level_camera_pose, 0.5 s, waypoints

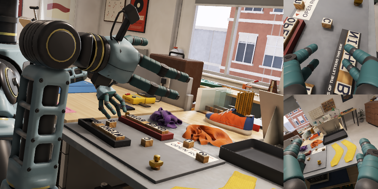R 36 60 610, 74 12 66, 59 37 -72, 112, tips 19 -66 131, 19 66 131, -19 66 131, -19 -66 131. L -63 348 1332, 57 70 -42, -59 0 -81, 52, tips 19 34 131, 19 -34 131, -19 -34 131, -19 34 131. Base. Camera 458, 2 19 98, 99 -13 0
R509515403574512566559537428112t500500500i500500500m500500500r500500500 L484587583557570458441500419052t500500500i500500500m500500500r500500500 B500500500

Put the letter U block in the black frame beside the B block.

R509515402574512567559537428112 L521587580572570502503500400052
